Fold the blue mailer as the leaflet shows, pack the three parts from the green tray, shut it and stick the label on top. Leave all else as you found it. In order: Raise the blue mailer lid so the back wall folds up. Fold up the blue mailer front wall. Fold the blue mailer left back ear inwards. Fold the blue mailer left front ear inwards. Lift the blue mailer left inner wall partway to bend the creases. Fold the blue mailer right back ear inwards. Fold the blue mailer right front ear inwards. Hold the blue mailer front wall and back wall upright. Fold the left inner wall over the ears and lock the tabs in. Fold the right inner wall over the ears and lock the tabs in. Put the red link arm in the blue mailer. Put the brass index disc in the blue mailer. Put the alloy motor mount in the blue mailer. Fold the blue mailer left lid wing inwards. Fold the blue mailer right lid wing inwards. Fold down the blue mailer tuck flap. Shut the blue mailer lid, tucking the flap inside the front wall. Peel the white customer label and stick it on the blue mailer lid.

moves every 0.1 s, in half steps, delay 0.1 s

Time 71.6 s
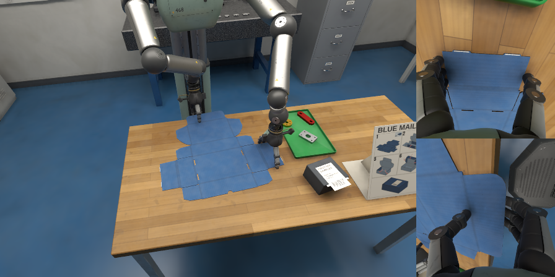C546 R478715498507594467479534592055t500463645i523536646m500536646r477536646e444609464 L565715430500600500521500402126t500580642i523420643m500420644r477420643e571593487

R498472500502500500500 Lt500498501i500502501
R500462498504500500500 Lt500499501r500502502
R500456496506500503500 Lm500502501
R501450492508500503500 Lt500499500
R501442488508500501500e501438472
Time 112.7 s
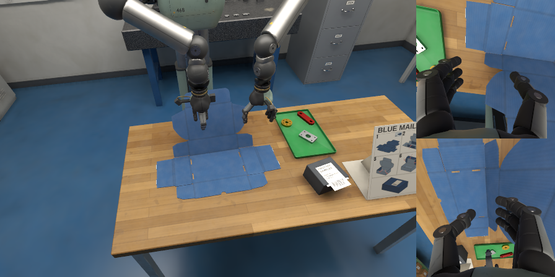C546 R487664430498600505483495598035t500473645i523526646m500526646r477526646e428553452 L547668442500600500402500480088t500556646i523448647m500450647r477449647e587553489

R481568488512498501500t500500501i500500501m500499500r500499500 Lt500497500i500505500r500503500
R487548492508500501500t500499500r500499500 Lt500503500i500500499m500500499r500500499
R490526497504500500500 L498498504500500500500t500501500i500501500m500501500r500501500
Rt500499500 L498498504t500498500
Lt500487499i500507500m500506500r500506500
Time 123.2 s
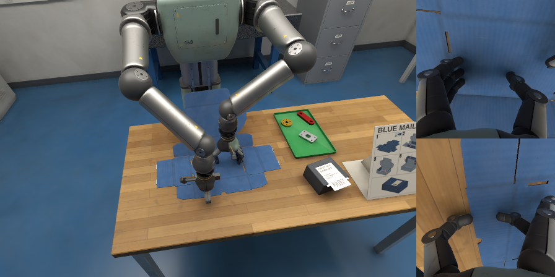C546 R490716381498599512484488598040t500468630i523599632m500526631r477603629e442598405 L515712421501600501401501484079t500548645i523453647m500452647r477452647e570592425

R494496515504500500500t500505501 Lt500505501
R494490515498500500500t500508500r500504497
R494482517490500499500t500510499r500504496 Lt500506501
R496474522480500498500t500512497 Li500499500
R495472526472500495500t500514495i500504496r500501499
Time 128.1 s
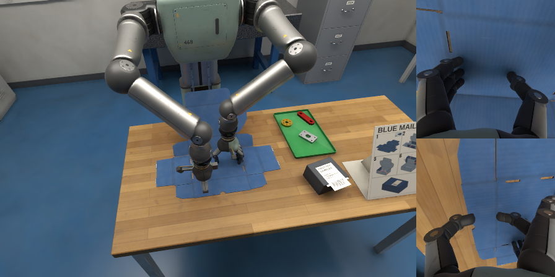C546 R488704384498599514485486598035t500473629i523599632m500526631r477603629e436590403 L515712421500600501401500485080t500550645i523452646m500452646r477451646e571592425

R503552470i500504496
R501548490i500501499 Lr500503500
R500538500i500502498 Lm500499501r500503501
R498530502
R498518502 Lr500503501
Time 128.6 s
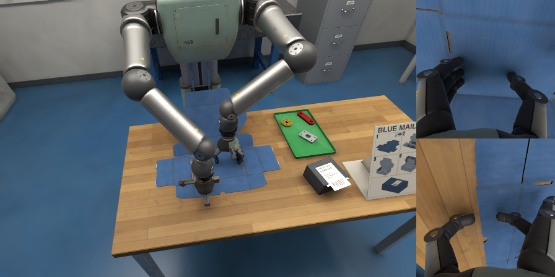C546 R489716378498599514485486598035t500473629i523601631m500526631r477603629e444599405 L515712421500600501401500485080t500550645i523452646m500452646r477451646e571592425

hold
Lr500504500
Rt500498503 Lt500503501
hold
R497508508506500501500 Lm500499500
R497508512512500501500t500497504
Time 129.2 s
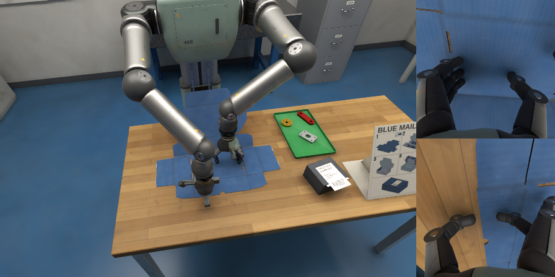C546 R489717378498599513485487598034t500474627i523601631m500526631r477603629e444600406 L515712421500600501401501485080t500550645i523452647m500452647r477452646e571592425

R496508518512500503500
R495508524 Lr500503501
R495510526504500500500t500498504 Lt500502501
R493510525
R494512521t500498504
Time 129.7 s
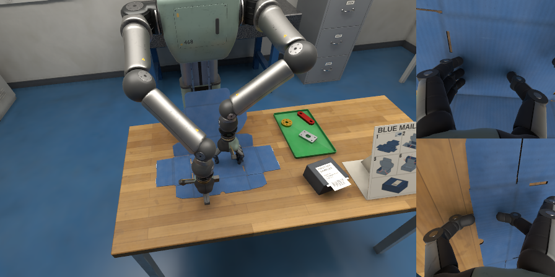C546 R489716381498599517486483598036t500472628i523601631m500526631r477603629e445600406 L515712421500600501401500485080t500550645i523452646m500452646r477452647e571592425

R494514521
R494514519t500501503
Rt500503503
Li500501500r500502500
Rt500505502 Lm500498500
Rt500506502
R494510517t500507501 Lr500502501
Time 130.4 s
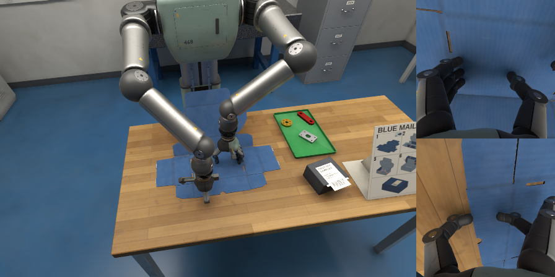C546 R489716382498599516486484598039t500469630i523601630m500526631r477603629e442599405 L515712421500600501401500485080t500550645i523452646m500452646r477452646e571592425

R494502519t500507501 Lm500498501
R494496519504500502500t500508500e498490500
R494488521496500500500t500510499
R493482523484500498500t500512497
R493476525476500497500t500515495
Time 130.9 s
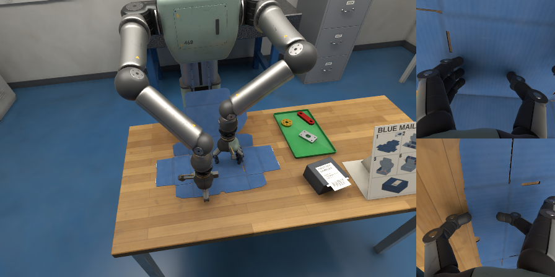C546 R488713383498599512486488598042t500466634i523601630m500526631r477603629e440596404 L515712421500600501401501485080t500550645i523452646m500452647r477452647e571592425

R495476530470500495500t500516493
R496480532466500494500t500517491
R497488530476500495500t500518490 Li500499500m500498500r500501500
R499496524t500519489
R501498506498500500500t500505496
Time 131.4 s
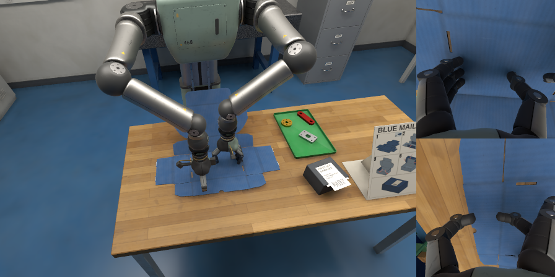C546 R487709388502599486486514598031t500477628i523602630m500526631r477603629e429591403 L514712421501600501401501486080t500550645i523452646m500452647r477452647e570592425

Rt500495502
Rt500492504
Rt500493503
hold
R502500498
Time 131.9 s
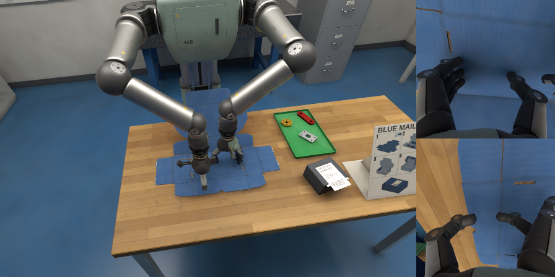C546 R488708388502599486486514598033t500475628i523602630m500526631r477603629e429591403 L515712421500600501401500486080t500550645i523452646m500452647r477452647e571592425

Li500501500
R500500500 Lt500501501
hold
hold
R501502492496500500500 L504506498
R502504484492500499500 L504484500
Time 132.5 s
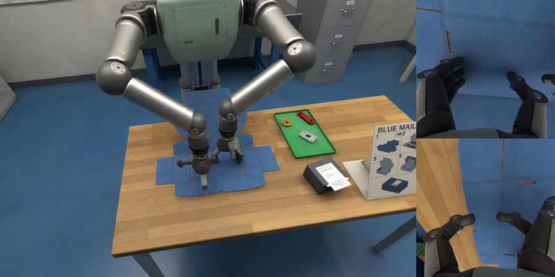C546 R488708388502599486486514598035t500473629i523602630m500526631r477603629e429591403 L515712421500600501401500486080t500550645i523452646m500452647r477452647e571592425

R501506478488500499500 L499458510m500501500
R501506476484502498500 L491436529498500498500t500499500r500499500
R501508476482502498500 L484436549t500499499i500499500
R501510476482502496500 L481446560500502500500
R501516476482502496500 L481454562500502502500t500499499e493472495
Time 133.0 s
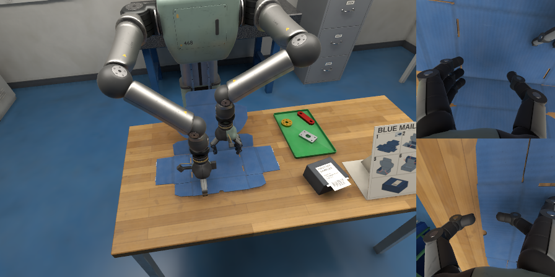C546 R488710381503596474487526596035t500473629i523604628m500526631r477604628e429592403 L513700428502600500401502485081t500550645i523452646m500452647r477453647e571585424

R499528476480502498500i500501499 L479454560500502502500
R498540484480502498500i500497504r500495505e499546508 L481456558502504502500
R497552490478502498500r500492509e493558511 L481460556
R497558492474502497500i500491510r500489511e503552510 L487482547
R497562494468502496500i500489512r500488513 L494506536500500500500
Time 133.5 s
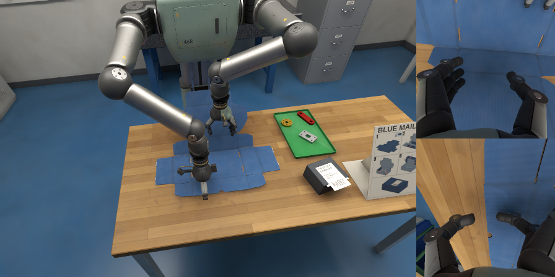C546 R489712377504595471488530595035t500473629i523613617m500526631r477613617e428596404 L508687445500600500401500488080t500549645i523452646m500452647r477452647e567578424

R500502498502500500500i500487514r500485515 L504502482
Ri500485515r500483517
Ri500490509r500492508
Ri500499501r500504497
Ri500497503
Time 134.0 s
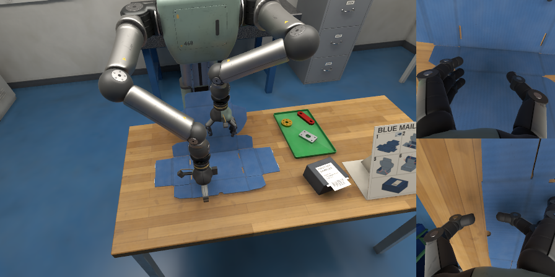C546 R489711376503597478488523597035t500473629i523603628m500526631r477602630e428596404 L508688442500600500401500488080t500549645i523452646m500452647r477452647e567578423

R497506506i500498502r500503498
R498508504i500497502r500500499
R498508502
R498506502r500499501
R498502502i500496503r500497502
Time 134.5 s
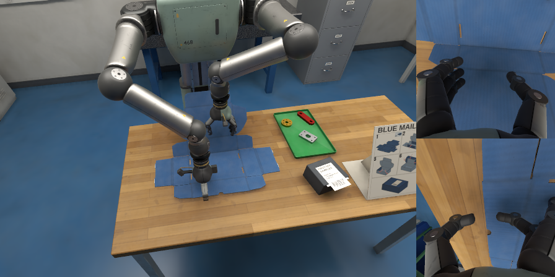C546 R489711376503596474488526596035t500473629i523604628m500526631r477603628e428595404 L508688443500600500401500488080t500549645i523452646m500452647r477452647e567578423

R498500504i500496504r500497502
R498500504i500494506r500497502
R498500500496500500500i500496504 L498500504
R498500498504500500500i500497503r500498502 L495504509
R496500496514500502500 L494508515
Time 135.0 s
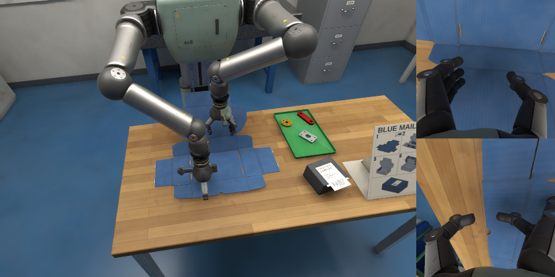C546 R489710376503596474488527596035t500473629i523602629m500526631r477601629e428595404 L508688444500600500401500488080t500549645i523452646m500452647r477452647e567578423

R496498496524500503500r500499502 L494508519
R496496496532500506500i500501499r500501500 L494510521
R498498498534500506500i500502498r500502499 L496512520
R500504500534500504500 L500512520
R500512500534498504500i500502498r500501499 L500512520
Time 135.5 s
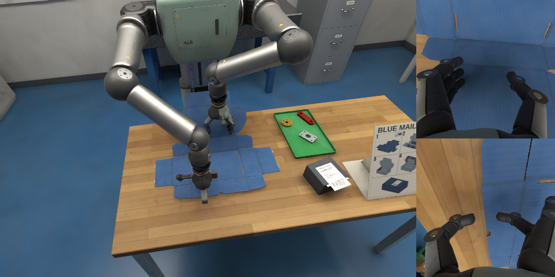C546 R488710376500600500488500599035t500473629i523601630m500526631r477602630e433596404 L506691448500600500401500488080t500549645i523452646m500452647r477452647e564581423

R500518500534500506500 L498514518
R500520504528500505500 L498514518
R502514504518500502500r500502498 L498512516
hold
hold
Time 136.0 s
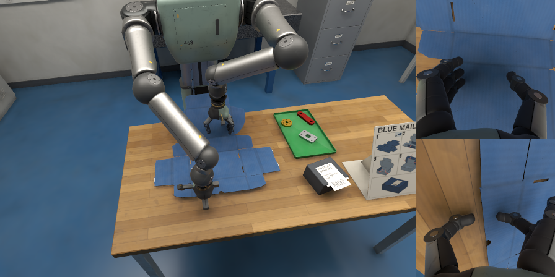C546 R488715376497597525488475596035t500473629i523603629m500526631r477601631e451603408 L506694453500600500401500488080t500549645i523452646m500452647r477452647e561585422

hold
hold
hold
hold
R499498506 L502500502
R497496508
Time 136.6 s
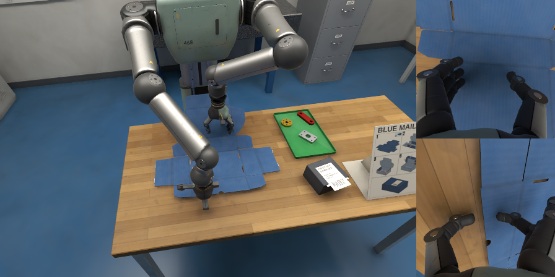C546 R488715376497597524488475596035t500473629i523603629m500526631r477601631e451603408 L506694452500600500401500488080t500549645i523452646m500452647r477452647e561585422

hold
hold
hold
L499504506
L499508510
